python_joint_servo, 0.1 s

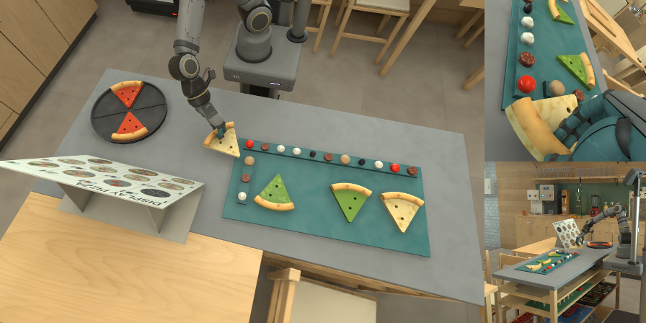R joints 59 28 51 106 16 41 -78, 491 -23 82, 0 -4 -100, 61 79 -3, 14, tips 12 26 104, 18 53 105, 4 54 106. Torso joints 464. Base. Camera 880 163 763, -40 -11 -91, -24 97 -1
arm.servo_j([1.033, 0.481, 0.898, 1.844, 0.282, 0.721, -1.363])
arm.gripper.move(0.014)
arm.move_thumb(0.012, 0.026, 0.104)
arm.move_index(0.018, 0.053, 0.105)
arm.move_middle(0.004, 0.054, 0.106)
torso.move(0.464)
base.move(0.000, 0.000, 0.000)

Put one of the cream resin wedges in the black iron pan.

arm.servo_j([1.131, 0.598, 0.876, 1.690, 0.190, 0.981, -1.602])
arm.gripper.move(0.000)
arm.move_thumb(0.014, 0.045, 0.098)
arm.move_index(0.017, 0.041, 0.101)
arm.move_middle(0.004, 0.047, 0.103)
